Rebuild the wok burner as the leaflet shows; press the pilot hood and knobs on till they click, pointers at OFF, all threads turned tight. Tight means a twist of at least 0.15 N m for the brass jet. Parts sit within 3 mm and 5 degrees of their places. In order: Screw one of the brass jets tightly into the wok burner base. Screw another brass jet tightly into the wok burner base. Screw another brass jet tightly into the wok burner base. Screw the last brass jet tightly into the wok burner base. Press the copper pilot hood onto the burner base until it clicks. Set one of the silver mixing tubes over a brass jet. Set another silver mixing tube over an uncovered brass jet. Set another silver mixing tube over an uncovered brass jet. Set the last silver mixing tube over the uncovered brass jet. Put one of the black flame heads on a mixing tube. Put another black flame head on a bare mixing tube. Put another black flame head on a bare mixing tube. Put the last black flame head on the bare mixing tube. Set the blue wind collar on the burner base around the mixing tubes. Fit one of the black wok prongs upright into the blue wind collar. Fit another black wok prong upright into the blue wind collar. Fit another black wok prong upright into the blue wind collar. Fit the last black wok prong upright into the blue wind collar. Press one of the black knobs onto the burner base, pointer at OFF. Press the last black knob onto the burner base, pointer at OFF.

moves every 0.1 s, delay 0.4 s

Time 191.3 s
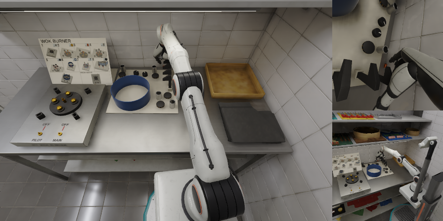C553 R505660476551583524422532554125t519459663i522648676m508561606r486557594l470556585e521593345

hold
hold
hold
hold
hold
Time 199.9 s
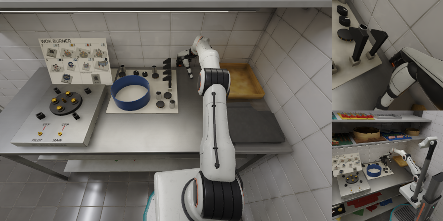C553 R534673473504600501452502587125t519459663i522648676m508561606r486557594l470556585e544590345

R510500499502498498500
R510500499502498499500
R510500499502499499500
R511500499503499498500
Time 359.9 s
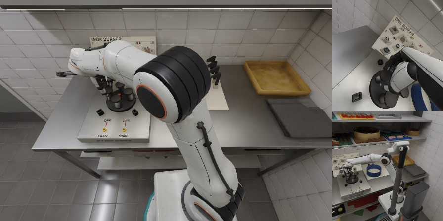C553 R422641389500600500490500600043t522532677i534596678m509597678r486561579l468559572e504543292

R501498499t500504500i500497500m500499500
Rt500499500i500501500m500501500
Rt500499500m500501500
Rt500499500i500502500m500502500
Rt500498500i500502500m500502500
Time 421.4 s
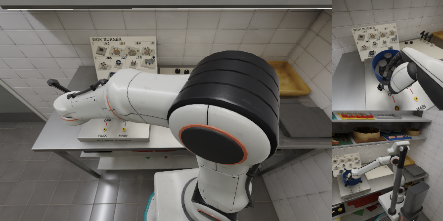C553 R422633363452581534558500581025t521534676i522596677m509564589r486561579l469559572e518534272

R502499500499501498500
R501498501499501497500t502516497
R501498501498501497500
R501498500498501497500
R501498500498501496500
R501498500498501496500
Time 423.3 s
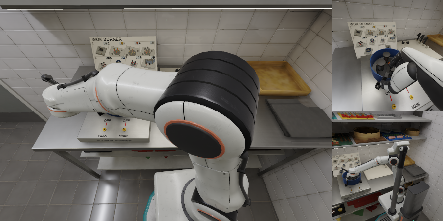C553 R422633363462588528561501579025t522534676i522596677m509564589r486561579l469559572e514535275

R501498501497502495500
R501498501498501495500
R502498500498501496500
R502499500499501497500
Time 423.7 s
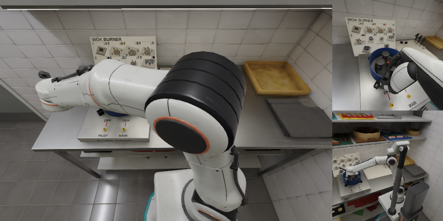C553 R422633363468592524562501578025t522534676i522596677m509564589r486561579l469559572e511536276

hold
hold
hold
R503499499501499500500
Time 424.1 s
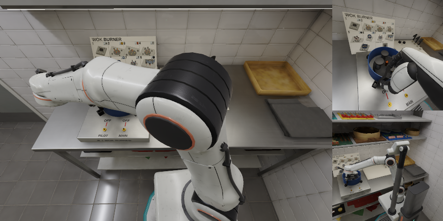C553 R422633363474594520564501577025t522534676i522596677m509564589r486561579l469559572e508538278

R505499499502497501500
R506500498504495503500
R507500498505494504500
R508500497505492504500
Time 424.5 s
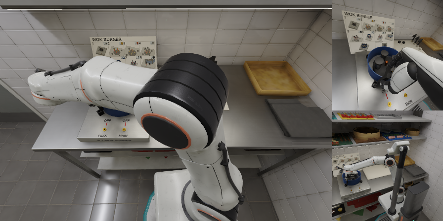C553 R422633363475595520564501577025t522534676i522596677m509564589r486561579l469559572e507538278

R509501498506492504500
R508500498505493504500
R506500499504495503500t499516496
R504500500
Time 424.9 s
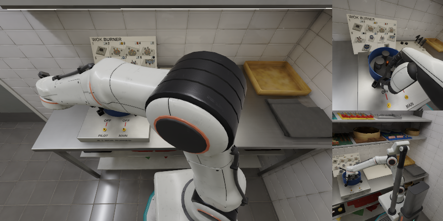C553 R423634363469593521558501581025t523533676i522596677m509564589r486561579l469559572e512536276

R502500500
R501501501501500500500
R501502501
R501502501
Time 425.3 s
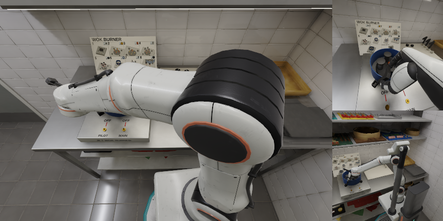C553 R425634362461589523549499587025t522533676i522596677m509564589r486561579l469559572e519534273

R501502502
R501502502
R501502501
hold
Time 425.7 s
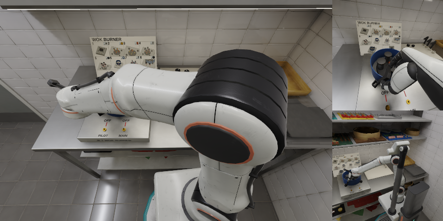C553 R425635362460589524548498588025t521534676i522596677m509564589r486561579l469559572e519534273

hold
hold
R501498502500500498500t502516497i501490498
R500498503498500497500
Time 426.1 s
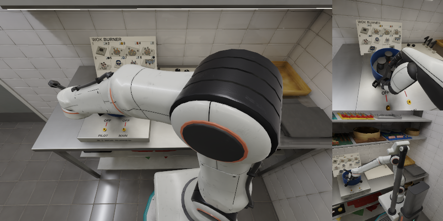C553 R424636363460589523548499588025t521533676i522596677m509564589r486561579l469559572e518534273

R498497504497501495500
R496496505496501493500
R494496507494501491500
R493496508493500490500
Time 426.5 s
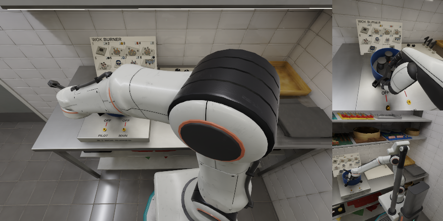C553 R424636363461589523548499588025t522533676i522596677m509564589r486561579l469559572e518534273

R493496508493500490500
R493496508493500490500
R492496509493500490500
R492497509493500490500
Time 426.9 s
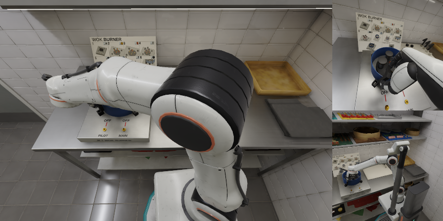C553 R422636365471595515549501587026t522533676i522596677m509564589r486561579l469559572e513536276

R494498507494500491500
R495498506495500493500
R497498505497500495500
R498499503498500497500
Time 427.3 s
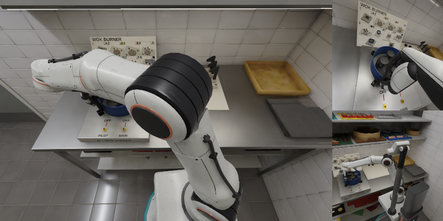C553 R419635367485599503549505587026t522533676i522596677m509564589r486561579l469559572e503541283

R500498502
R501496501
R500495501501500499500
R500494502
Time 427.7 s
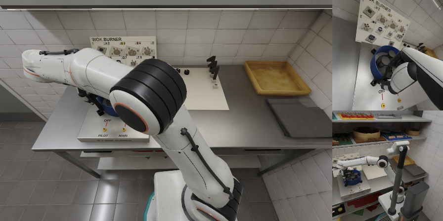C553 R417635369494600495550507586026t523533676i522596677m509564589r486561579l469559572e495546288

R500494502
R500493502t499516497
R500494502
R500495502
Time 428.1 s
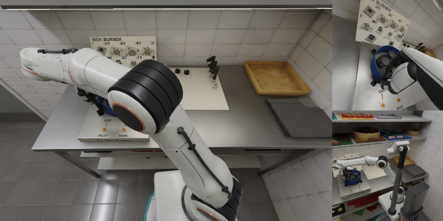C553 R416634369495600494551508586025t523533676i522596677m509564589r486561579l469559572e494547289

hold
hold
hold
R503498499502499501500
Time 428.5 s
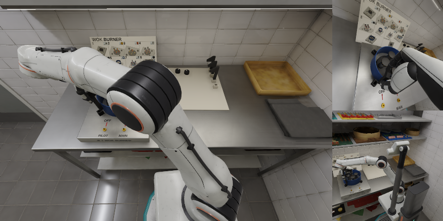C553 R415633370495600494551508586026t522533676i522596677m509564589r486561579l469559572e493548290

R504497498504499502500
R507497496506500504500
R508497494508500506500
R509497493509500507500
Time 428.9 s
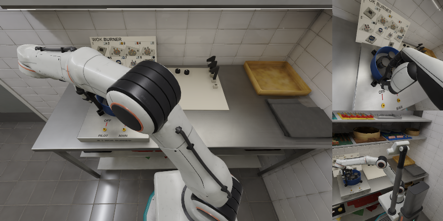C553 R415633370495600494550508586026t522533676i522596677m509564589r486561579l469559572e493548290

R509498493509500507500
R509499493509500507500
R509499493508500507500
R507499495506500505500
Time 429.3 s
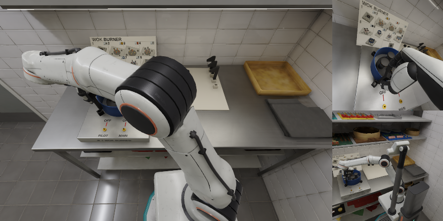C553 R417632368487599502550505587026t522533676i522596677m509564589r486561579l469559572e499544286

R505500497504500503500
hold
R502500500
R501501501501500499500
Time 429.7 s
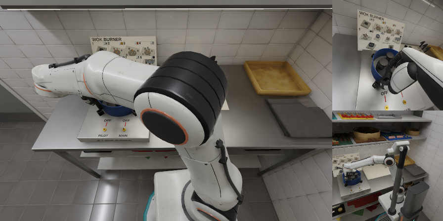C553 R419633366476596513550501587026t521533676i522596677m509564589r486561579l469559572e507538280

R501502501
R501502501
R501503501
R501503501
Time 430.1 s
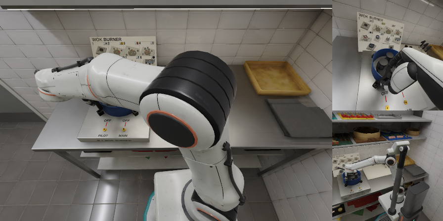C553 R420633365475596515550500587025t521533676i522596677m509564589r486561579l469559572e509537278

R501502502
R501501502
hold
R501500501501502499500
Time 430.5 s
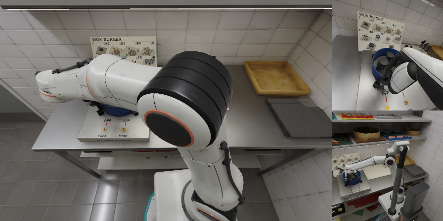C553 R419635366475596515550500587026t521533676i522596677m509564589r486561579l469559572e508538279

R501499501500504499500
R500499502498506498500
R500499503497509498500
R499498504497511497500
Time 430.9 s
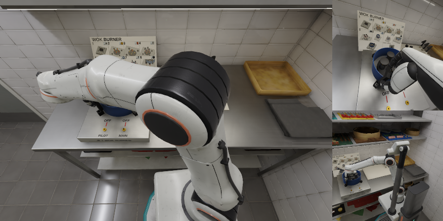C553 R419635366475596515550500587026t521533676i522596677m509564589r486561579l469559572e508538279

R499498503497511497500
R499499503497511497500
R500499503497510497500
R500499503498507498500
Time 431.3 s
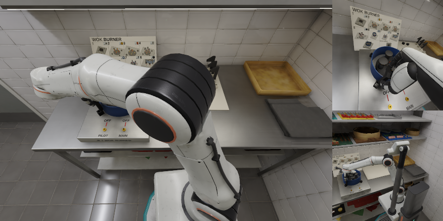C553 R419635367478597513559502581026t521533676i522596677m509564589r486561579l469559572e504540281

R501498502499504499500
R502498501499502499500
R502499500500501499500
hold
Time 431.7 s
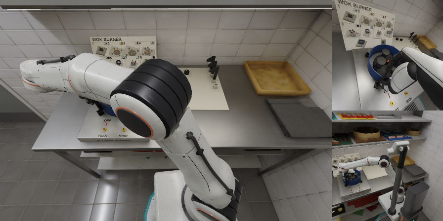C553 R418635368483598511571504571026t521533676i522596677m509564589r486561579l469559572e497544285

hold
R502499500
hold
R502500500
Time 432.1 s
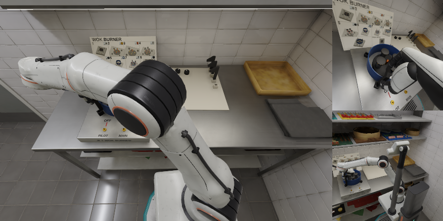C553 R418635368484598510573505568025t521533676i522596677m509564589r486561579l469559572e495546287

R502501500
R502501500
R502501500
hold
R502501500
Rt501516496
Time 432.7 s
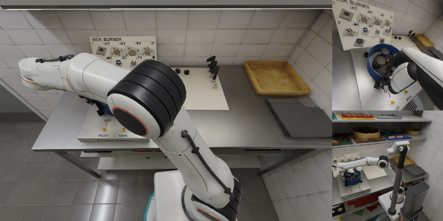C553 R418636368484598510573505568026t521533676i522596677m509564589r486561579l469559572e495546287

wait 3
R503500500501500500500
R503500500501500501500
R504500500500500501500
R504500500500500501500
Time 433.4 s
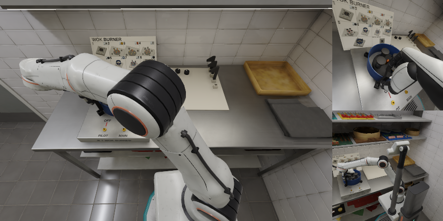C553 R418636368484598510573505568025t521534676i522597677m509564589r486561579l469559572e495546287

hold
hold
hold
R502500500t501508499i501495499
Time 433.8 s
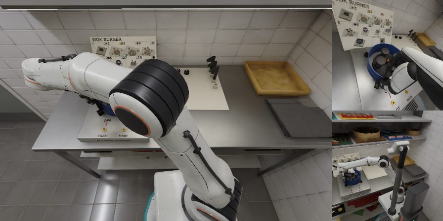C553 R418636368482598509573507568025t521534676i522597677m509564589r486561579l469559572e496545286

Rt500499500i500499500
Ri500501500
Rt500499500i500502500
Rt500499500i500502500
Rt500498500i500502500
Rt500497500i500502500
Rt500498500i500502500
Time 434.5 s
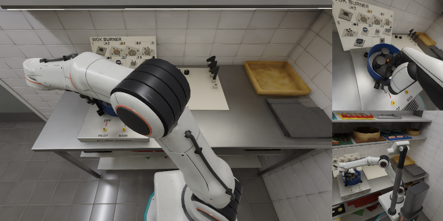C553 R418636368481598510573507568028t521531676i522598678m509564589r486561579l469559572e496545286

Ri500503500m500498507r500498506l501498505
Ri500503500m500499508r500498505l500498504
Rm500500508r500498509l501497508
Ri499502500m500500508l500499505
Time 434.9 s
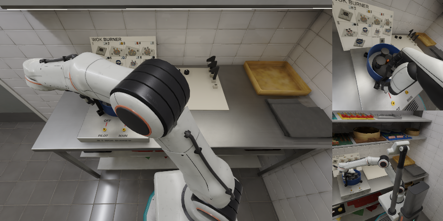C553 R419637368482598510573507568031t521530676i522600678m509564589r486561579l469559572e496545286

Rm500499507r500500505l500500504
Rt500499501m500499505r500500503l501500502
Rm500500503r500500503l501499503
Rt500493500i500506500l501500502
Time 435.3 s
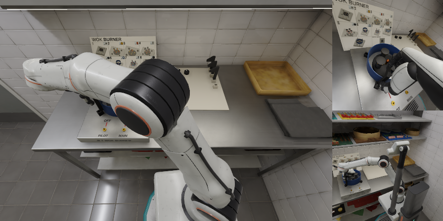C553 R418637368482598510573506568033t521529676i522604678m509563597r486558586l469557578e496545286

Rt500492500i500508500r500499502l500500502
hold
hold
hold
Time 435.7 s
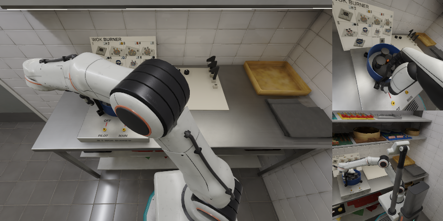C553 R418637368482598510573506568035t521528677i521605678m509562605r486558592l470556583e496545286

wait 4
R501497500500499499500
R500495501499499497500
R500493501498499496500
R500493501498499495500
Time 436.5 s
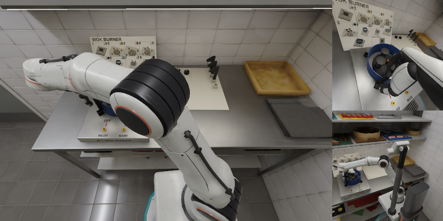C553 R418637368482598510573506568046t521520677i521613678m509562605r486557594l469556585e496545286

R501493501498498495500
R500493501498498495500
R500493501499499495500
R500495501499499496500
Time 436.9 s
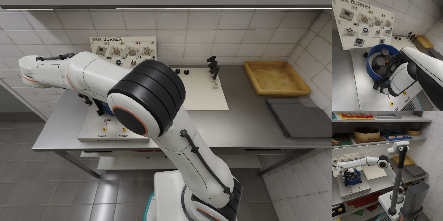C553 R418635369486599508572504569046t521520677i521613678m509562605r486557594l469556585e495546287

R501497500499499498500
R502497500500499499500
hold
hold
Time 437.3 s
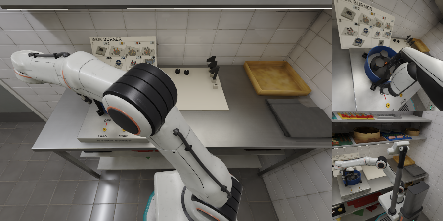C553 R418632369494600505571501571046t521520677i521613678m509562605r486557594l469556585e492549289

R500499499t500506500i500497500
Ri500495500
R500499499
R500499499t500503499
Rt501511498i501491499m500500497r500500497l501500497
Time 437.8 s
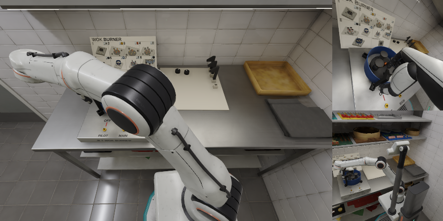C553 R419631369495600505570500572046t521520677i521613678m509562605r486557594l469556585e491549289

Rt500502500i500498500m499500500r499500500l501500500
Rt500496501i500501501m500500501r500500501
R501499500i500503501m500500502
Ri500501500
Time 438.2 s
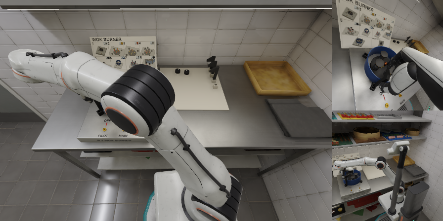C553 R418631369495600505570500572038t521526676i521608678m509562605r486557594l469556585e491550289

hold
R501499499t500504500i500496500
Rt500506500i500495500
Rt500506500i500495500
